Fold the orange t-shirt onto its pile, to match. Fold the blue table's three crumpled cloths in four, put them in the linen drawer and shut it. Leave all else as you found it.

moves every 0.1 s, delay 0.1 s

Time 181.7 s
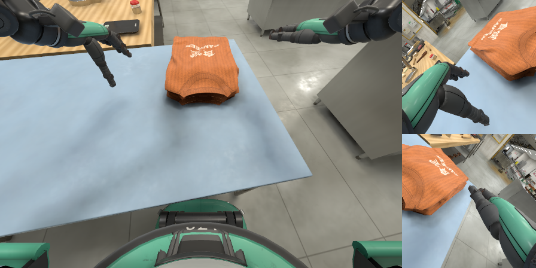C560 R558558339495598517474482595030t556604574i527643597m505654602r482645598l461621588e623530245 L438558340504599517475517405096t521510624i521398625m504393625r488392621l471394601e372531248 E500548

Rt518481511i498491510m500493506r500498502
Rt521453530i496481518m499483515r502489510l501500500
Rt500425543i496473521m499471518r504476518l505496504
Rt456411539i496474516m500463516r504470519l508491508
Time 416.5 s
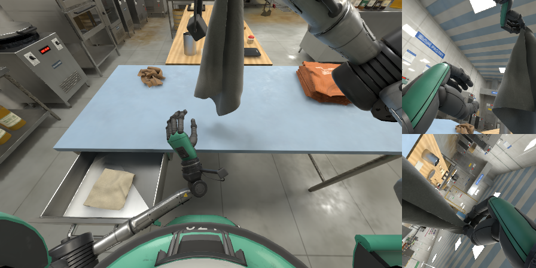C553 R512498360572505570430500572000t516544622i521558625m504555624r487553622l472555609e569527301 L488582330508489599554584505033t515477624i521430625m504429625r487429622l473427609e426603239 E500548

R494495494501501499500 L511501500509493512500t500496499i500503499m500501500
R493495495501502498500 L511501500509493512500t500499500i500501500
R493495495502502498500 L511501500509493512500i500499500
R493495494 L511501500509494511500
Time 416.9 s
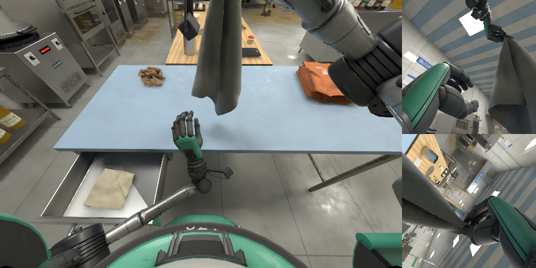C553 R509496358573502568432500573000t516544622i521558625m504555624r487553622l472555609e566525301 L492582329500477597538590522030t515475624i521431625m504430625r487429622l473428609e430603244 E500548

R493496494501501499500 L511501500508494511500
R494496495501501499500 L511501500507494511500
R494496495501501499500 L511501500507494510500i500501500
R494497495501501499500 L511501501507495509500
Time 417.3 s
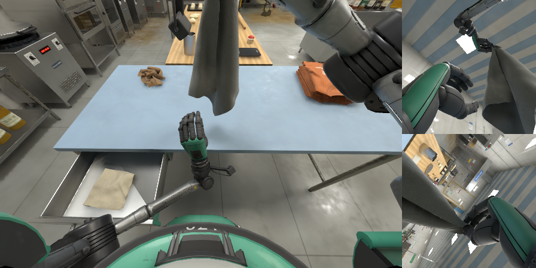C553 R506494356574500567433500574000t516544622i521558625m504555624r487553622l472555609e563523302 L497582329496465594521591535031t515476624i521430625m504430625r487429622l473428609e434603248 E500548

R494497495501500499500 L510501501507496508500
R494497495501500499500 L509501500506496508500
R495498496501501499500e496495500 L508500500505496508500
R496498497e497493499 L508500500504496507500
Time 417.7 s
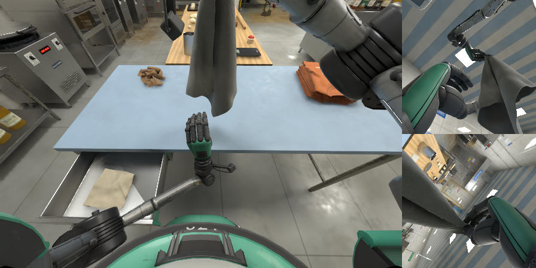C553 R504493354575498567433500575000t516544622i521558625m504555624r487553622l472555609e561522302 L501582329495456590507589544031t515476624i521431625m504430625r487429622l473428609e437602252 E500548

R497498497e498496500 L507500500504497505500e504497508
R498498497 L506500500504497505500r500501500e502497510
R499501498500500499500 L505503500503498504500
R499498499 L503499501502498503500
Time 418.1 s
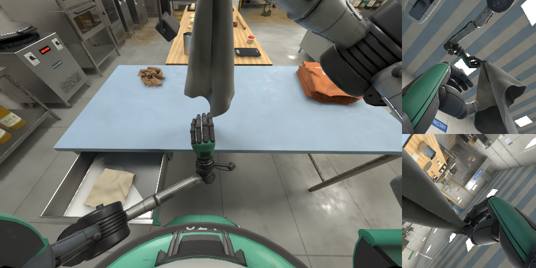C553 R503493353575497566434500575000t516544622i521558625m504555624r487553622l472555609e560521302 L503582329494451587499587549031t515476624i521431625m504430625r487430622l473428609e438601255 E500548

L502500500501499502500
hold
hold
hold
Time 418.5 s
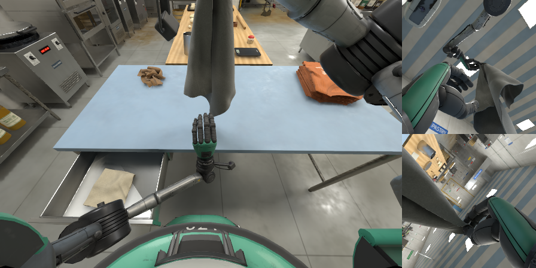C553 R503493353575497566434500575000t516544622i521558625m504555624r487553622l472555609e560521302 L504582329494450586497586550031t515476624i521431625m504430625r487430621l473428609e439601256 E500548

hold
hold
hold
hold
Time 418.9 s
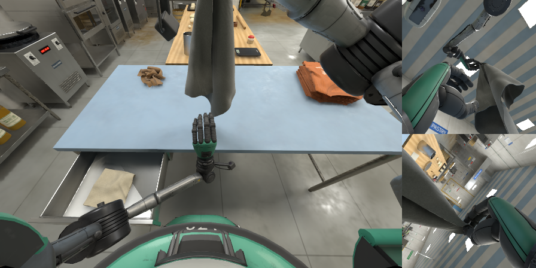C553 R503493353575497566434500575000t516544622i521558625m504555624r487553622l472555609e560521302 L504582329494450586497586550031t515476624i521431625m504430625r487430621l473428609e439601256 E500548

hold
hold
hold
hold
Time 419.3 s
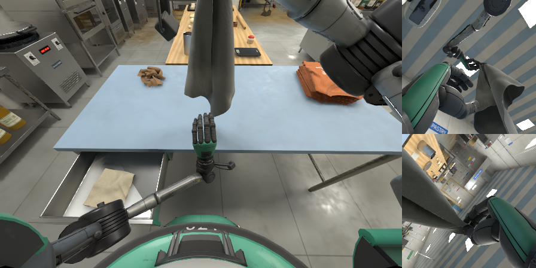C553 R503493353575497566434500575000t516544622i521558625m504555624r487553622l472555609e560521302 L504582329494450586497587550031t515476624i521431625m504430625r487430621l473428609e439601256 E500548

hold
hold
hold
hold
